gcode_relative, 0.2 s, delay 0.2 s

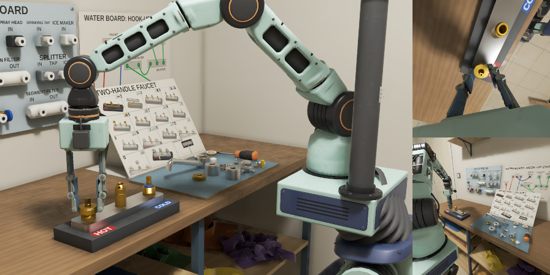R 415 438 88, 0 0 -100, -79 -61 0, 39. Base. Camera -403 1182 467, 55 -81 -21, -82 -57 1

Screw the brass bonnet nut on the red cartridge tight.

G91 G1 X0.0 Y0.0 Z0.0 A-0.1 B-0.6 C-21.7 S30.2
